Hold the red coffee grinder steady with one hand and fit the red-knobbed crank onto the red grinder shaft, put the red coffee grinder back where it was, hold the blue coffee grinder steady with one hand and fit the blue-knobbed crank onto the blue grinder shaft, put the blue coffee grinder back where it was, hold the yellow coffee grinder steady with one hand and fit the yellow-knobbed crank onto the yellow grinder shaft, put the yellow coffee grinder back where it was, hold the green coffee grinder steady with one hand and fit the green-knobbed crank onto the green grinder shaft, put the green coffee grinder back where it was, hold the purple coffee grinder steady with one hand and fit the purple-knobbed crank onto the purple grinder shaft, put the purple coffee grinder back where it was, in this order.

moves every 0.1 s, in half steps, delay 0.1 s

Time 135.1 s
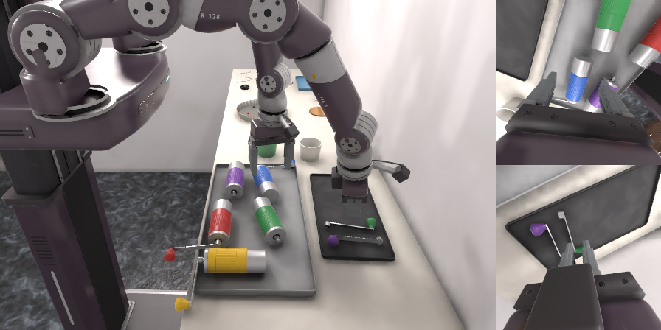C531 R558630416517595525519471594014e505519399 L514622449500600500403500476080e491499459

R496550499
R498538500
R498524500
R498514500
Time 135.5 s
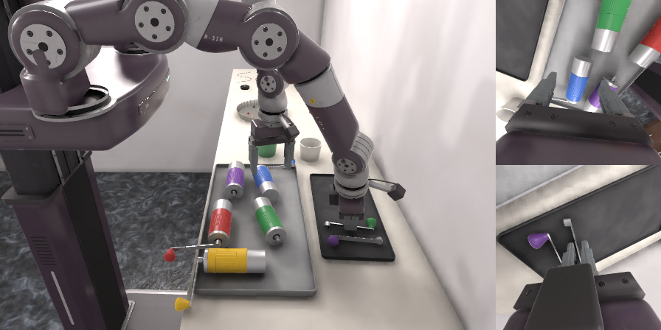C531 R558641415517595526519471594014e506529399 L514622449500600500403500476080e491499459

hold
R498500502
R498500502500500498486
hold
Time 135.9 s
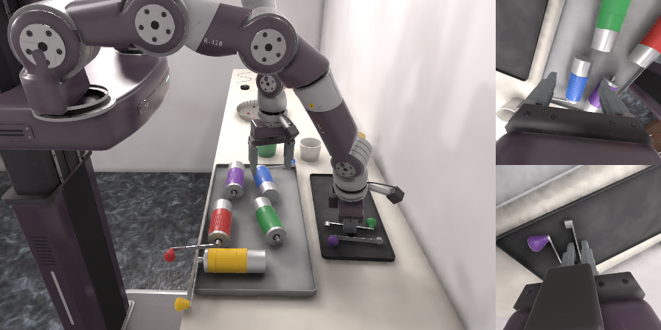C531 R558642415517595525519471594014e506531399 L514622449500600500403500476080e491499459

R498500502500500500500
hold
hold
hold
R498488500
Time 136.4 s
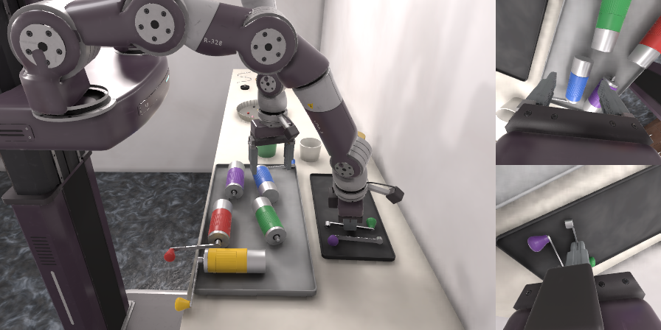C531 R558642415518595525519471594001e506531399 L514622449500600500403500476080e491499459

R498470500
R498440502
R496414501
R494398499500494500500
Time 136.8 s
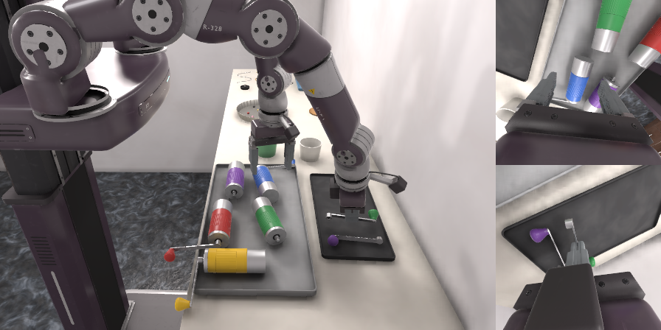C531 R558633415518595526519471594001e506525399 L514622449499600500403499476080e491499459

R495394495498486498500
R493406489495470493500
R490424483491452489500
R487448476490438485500
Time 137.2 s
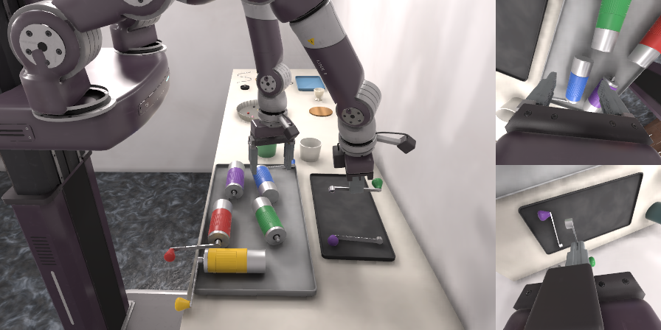C531 R557613414518595526503473596001e502506398 L514622449499600500403499476080e491499459

R485468472490430483500
R485484472488426480500
R485494472489426478500
R485498474489428478500
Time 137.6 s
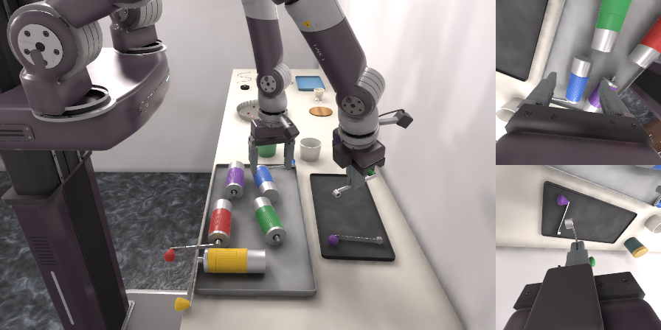C531 R555607408517595527450484585001e499499394 L514622449499600500403499476080e491499459

R485498472488428480500
R485496474488428480500
R485498474491428479500
R487498472491428477500
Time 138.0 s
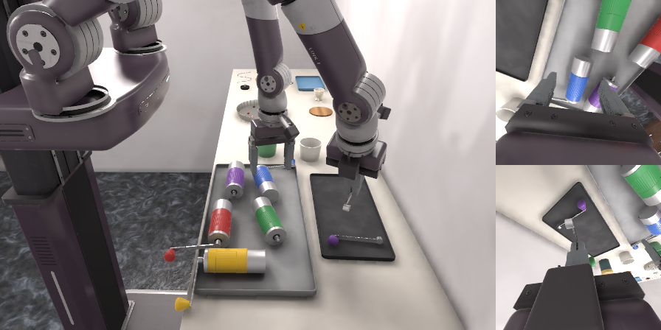C531 R552607402517594529412501548001e498499389 L514622449499600500403499476080e491499459

R485498472489426478500
R485498474489428478500
R485498474491428477500
R485498474491428477500e499498478 Le500502500
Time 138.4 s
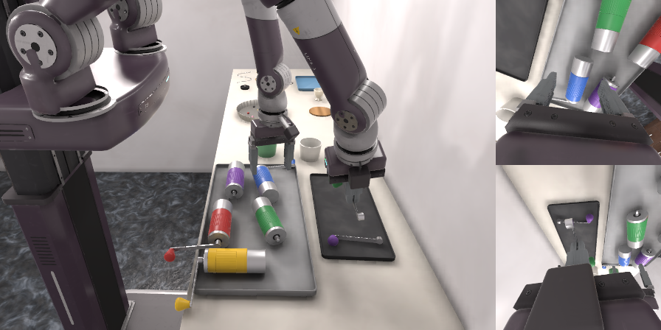C531 R549607396516594531402519495001e496499385 L514622449500600500403499476080e491499459

R485496472489428476500 L498498498
R485498474489428476500 L498500486
R485500474491428477500 L496504467
R485498474491428475500 L496508435
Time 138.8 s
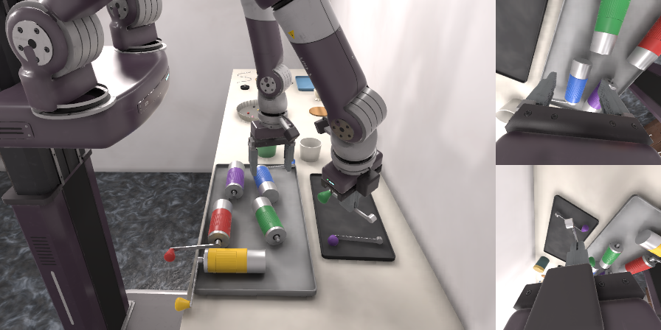C531 R546607390515593533424532444001e495498380 L514622446499600500403499476080e491500459

R485498472491428475500 L494512406
R485498472491428475500 L494512390
R485496472491430475500 L494512386
R485498474489430474500 L494512402
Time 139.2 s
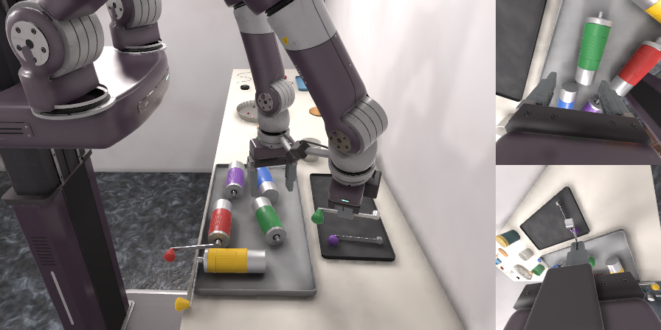C531 R544607383514592536471538412001e493499376 L513625426499600501403500476080e488505447

R485498476489428474500 L495508427
R485498476491428473500 L496504455
R487496474491430473500 L499500480
R485498476491430473500 L497500494
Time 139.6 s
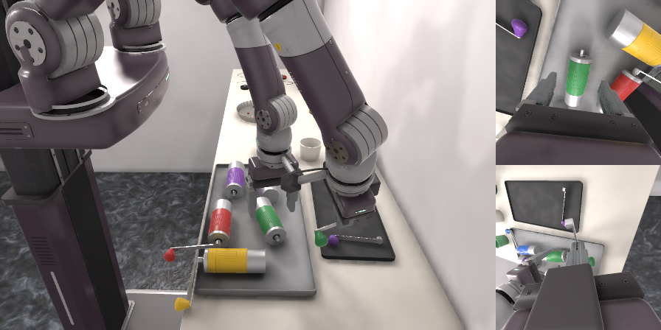C531 R541607377513592537528532410001e491500372 L512627411499600500403499476080e484511438

R485498476491430473500
R485498474491430473500
R485498474491430473500 L500498502
R487496476493436475500
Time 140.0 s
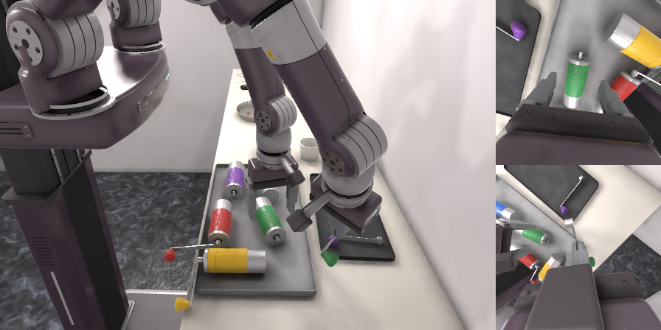C531 R538607371512591539575517436001e489502368 L512627411499600500403499476080e484511438

R488496480493446477500
R492498487494462483500
R493498493497474490500
R494498497499486494500
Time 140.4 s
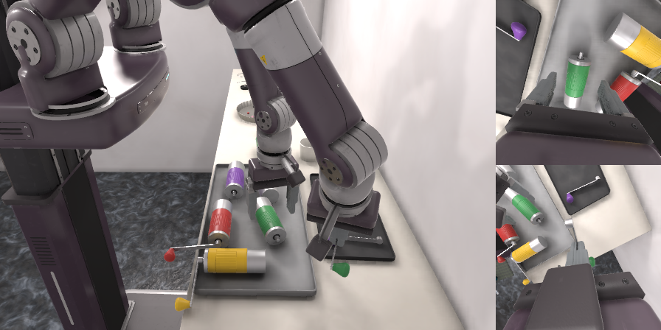C531 R536607367512591539594502467001e487503366 L512627411499600500403499476080e484512438

R498498500
hold
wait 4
R498496504
hold
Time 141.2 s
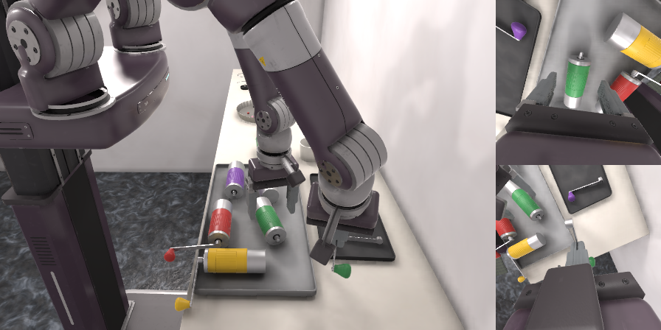C531 R536607367512591540595500470001e486503365 L512627411499600500403499476080e484512438

hold
hold
L500508502500498498489
L500522502
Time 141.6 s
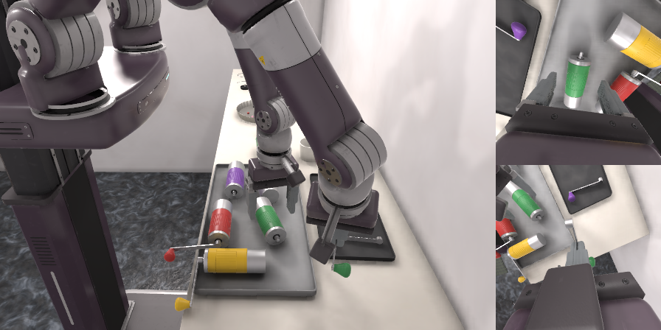C531 R536607367512591539595500470001e486503365 L513627411500600500403500476080e484512438

L500538502500498500500
L500550502
L500546502
L500536502
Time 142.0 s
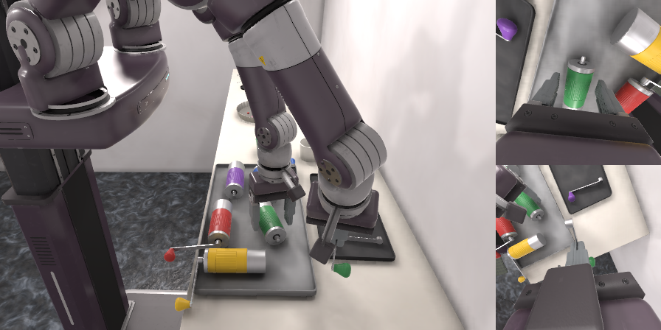C531 R536607367512591539595500470001e486503365 L513636411499600500403499474069e485519437

L498522502
L498514504
hold
hold
